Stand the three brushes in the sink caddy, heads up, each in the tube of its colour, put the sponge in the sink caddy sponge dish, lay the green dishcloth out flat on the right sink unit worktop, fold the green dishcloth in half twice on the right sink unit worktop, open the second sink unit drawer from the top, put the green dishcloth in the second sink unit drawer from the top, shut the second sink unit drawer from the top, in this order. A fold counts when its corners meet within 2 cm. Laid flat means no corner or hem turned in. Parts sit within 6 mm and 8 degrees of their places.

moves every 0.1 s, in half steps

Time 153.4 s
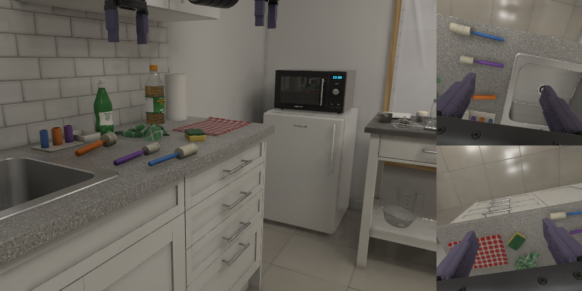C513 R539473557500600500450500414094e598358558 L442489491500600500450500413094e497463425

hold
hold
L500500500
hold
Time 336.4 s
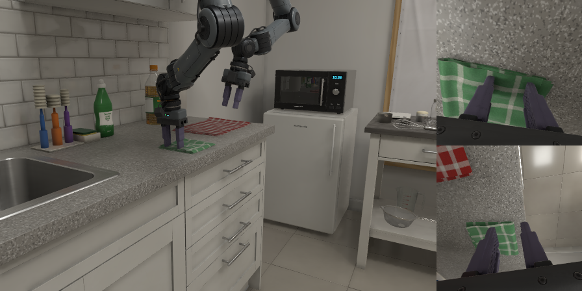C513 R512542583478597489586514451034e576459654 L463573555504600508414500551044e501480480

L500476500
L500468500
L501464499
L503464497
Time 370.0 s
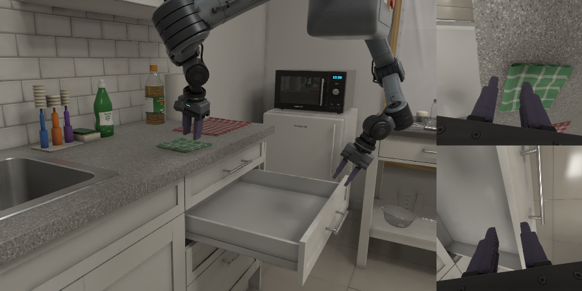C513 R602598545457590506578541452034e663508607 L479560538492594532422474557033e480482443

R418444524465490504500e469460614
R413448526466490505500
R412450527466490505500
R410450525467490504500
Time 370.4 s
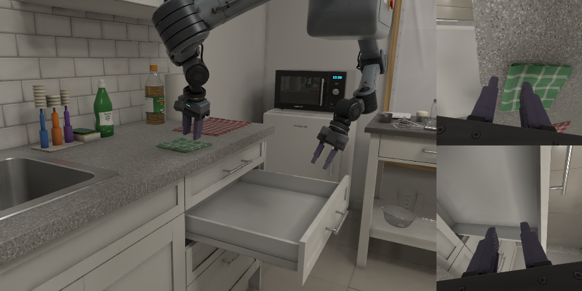C513 R586588550455588483580532449034e657501623 L479560538492594532422474557033e480482443

R409452527472492502500
R405456525479494501500
R403460524484496498500
R399462522490498498500
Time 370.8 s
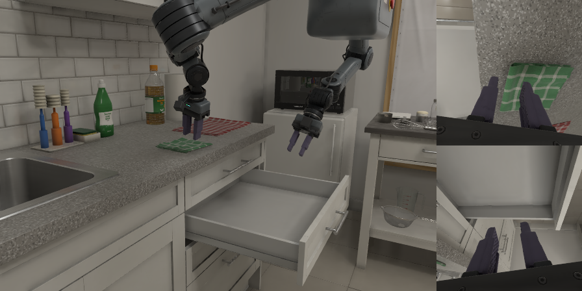C513 R565578555455583467582524448034e647496634 L479560538492594532422474557033e480482443

R396464522494500497500e425514517
R398468521501502496500e412520510
R396472520506504494500
R395474515509506494500
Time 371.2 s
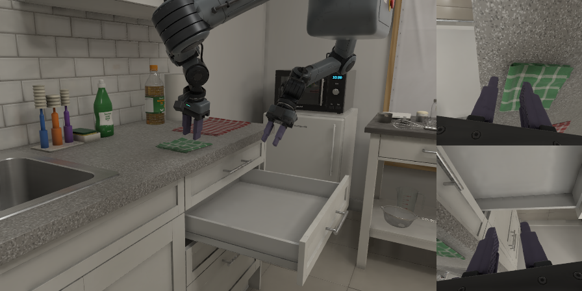C513 R543570560457584468582522447034e628501636 L479560538492594532422474557033e480482443

R395474515513506493500
R396474517514508492500
R396476517516508493500
R399478514516508493500
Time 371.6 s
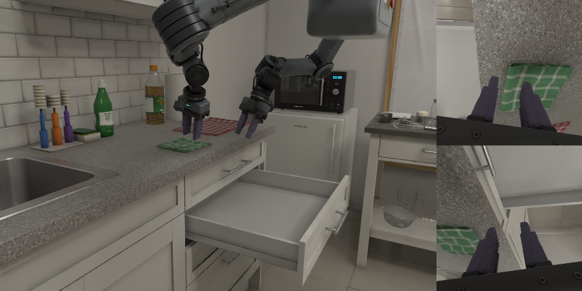C513 R517564564459589481580524445034e597505629 L479560538492594532422474557033e480482443

R404476513516508493500
R416480511514506495500
R442486509510504496500e427482476
R469492505507502496500
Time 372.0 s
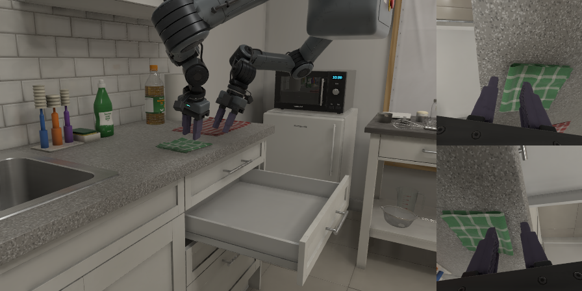C513 R501560566462592490578526444034e582503624 L479560538492595532422474557033e480482443

R489496503
hold
hold
hold
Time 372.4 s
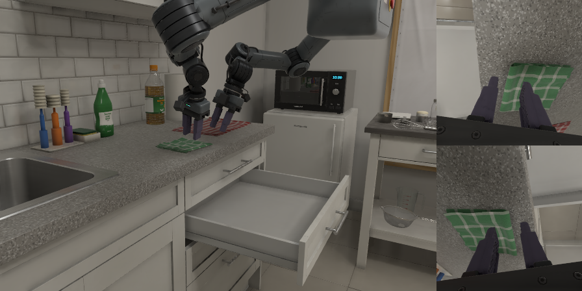C513 R500560566463593491578526444034e580502623 L479560538492594532422474557033e480482443

R492512500497502497506 L496510507497500497507
R480526500493502493500 L493524515494500491500
R469540500489500489500 L490538527490500487500
R463548499488500484500 L488548531489500486500
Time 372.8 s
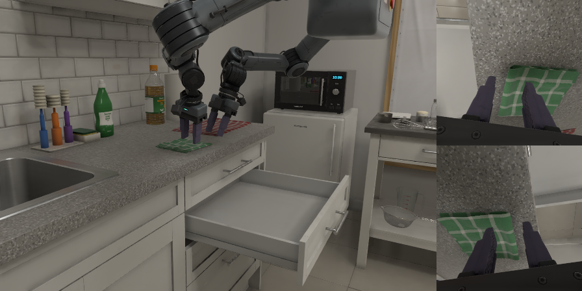C513 R496565566468594487579519442040e577503621 L478565541497596527421481558040e479484449

R472546500490502487500 L491546525490500487500
R482538498493502493500 L494540514494500491500
R493528498 L498528507
R499514499 L501516501
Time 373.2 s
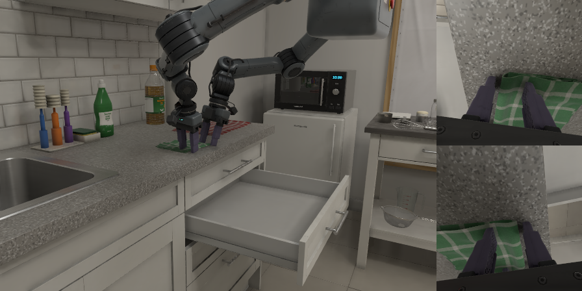C513 R491574566475595482580510441040e573503616 L476574545504597523420490559040e480488458

R500508500 L499506499500500500500
R500508500500500500460 L499504499500500500460
hold
hold
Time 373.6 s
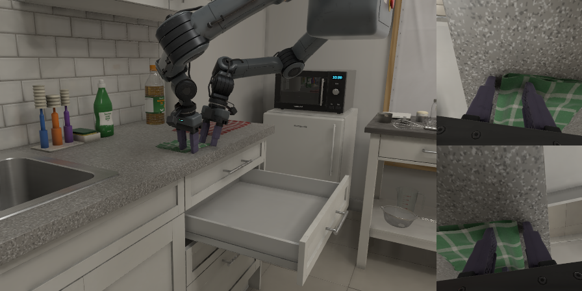C513 R491574566475595481580509441040e573503616 L476574545505597523420490559040e480488458

hold
hold
hold
hold
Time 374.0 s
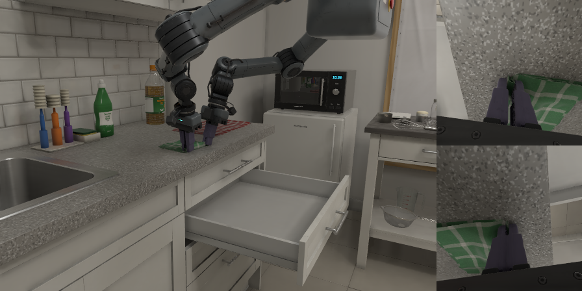C513 R491574566475595482580510441003e573503616 L476574546504597523420489559008e480488458

hold
hold
hold
R510502499501500501500 L506500494501500501500
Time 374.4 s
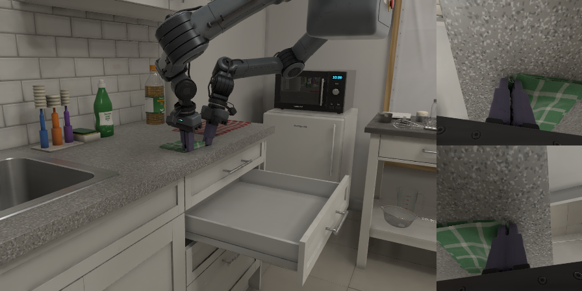C513 R491574566474595482580511441003e573503616 L476574545504597524420489559007e480488458

R514494497504500504500 L509492492501500504500
R516480496507500507500 L511480489504500507500
R514472497508500509500 L510472490507500510500
R511476497507500507500 L506474492506500509500
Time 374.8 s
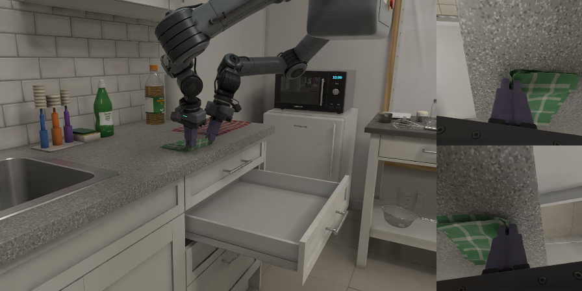C513 R494569565468594486579518441003e576504618 L479569544498596527421482558003e480487453

R510484499507500504500 L506482494504500507500
R506492500
L499498496
hold
hold
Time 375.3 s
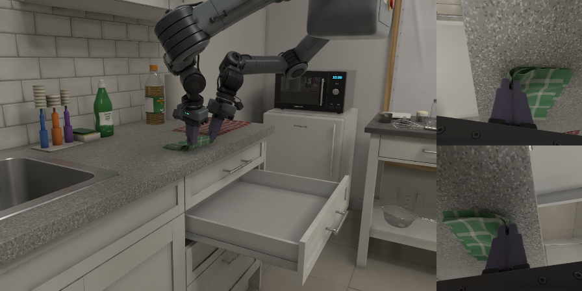C513 R495568564467594488579520442003e576504619 L479568543496596529421480558003e480486450

R513496499503498503500 L510496493500498503500
R527490496506498506500 L526490489503498506500
R550482491507498510500 L548482484505496511500
R567476485511496514500 L567476480510494516500
